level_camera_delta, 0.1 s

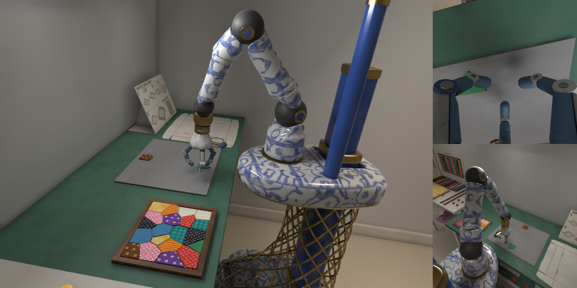R -20 553 1037, 0 100 -2, -77 -2 -64, 50, tips 0 -34 134, 28 17 134, -29 17 134. Base. Camera 594, 3 40 92, 100 -9 0

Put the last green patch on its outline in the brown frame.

R514510548501496499499t500501500i500500500m500500500 B500500500
